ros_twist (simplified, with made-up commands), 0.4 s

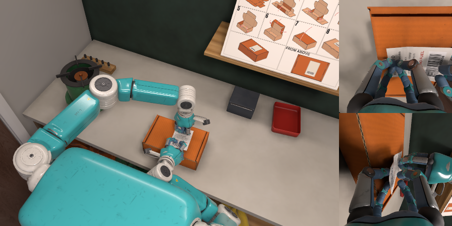R 395 -37 960, 90 3 -44, 33 -71 62, 25, tips 0 -23 121, 13 0 119, 0 15 120, -22 0 121. L 479 -33 944, 1 -1 -100, -70 -72 0, 1, tips 0 7 122, 6 0 122, 0 -7 122, -7 0 122. Base. Camera -163 -227 1945, 56 23 -80, 39 -92 1

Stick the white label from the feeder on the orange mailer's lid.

right_twist: {linear: {x: -0.021, y: -0.001, z: 0.005}, angular: {x: 0.00, y: 0.10, z: 0.00}}
right_gripper: {position: 0.032}
right_thumb: {thumb_x: 0.000, thumb_y: -0.013, thumb_z: 0.008}
right_index: {index_x: 0.041, index_y: 0.000, index_z: 0.015}
right_middle: {middle_x: 0.000, middle_y: 0.035, middle_z: 0.014}
right_ring: {ring_x: -0.035, ring_y: 0.000, ring_z: 0.014}
left_twist: {linear: {x: 0.000, y: 0.000, z: 0.000}, angular: {x: 0.00, y: 0.00, z: 0.00}}
left_gripper: {position: 0.000}
left_thumb: {thumb_x: 0.000, thumb_y: 0.000, thumb_z: 0.000}
left_index: {index_x: -0.002, index_y: 0.000, index_z: -0.004}
left_middle: {middle_x: 0.000, middle_y: 0.002, middle_z: -0.002}
left_ring: {ring_x: 0.003, ring_y: 0.000, ring_z: -0.004}
cmd_vel: {linear: {x: 0.000, y: 0.000}, angular: {z: 0.000}}
